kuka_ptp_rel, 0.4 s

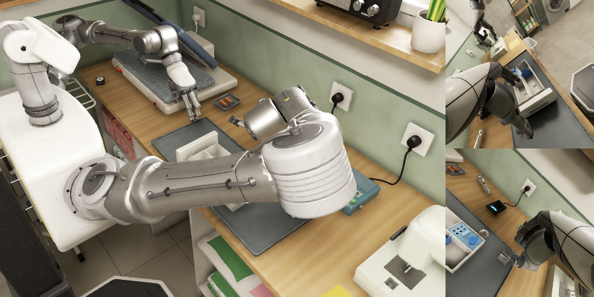R joints 124 82 -123 124 -104 43 -118, 525 -240 239, 0 1 -100, 98 18 1, 32, tips 15 27 134, 25 74 135, 7 75 135, -11 44 71. L joints 60 73 -48 133 106 -60 -21, 485 161 205, 1 -2 -100, 0 100 -2, 104, tips 9 10 133, 26 -112 135, 7 -112 135, -11 -44 71. Torso joints 728. Camera -45 -727 938, 46 59 -66, 78 -62 -1

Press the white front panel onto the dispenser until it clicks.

END
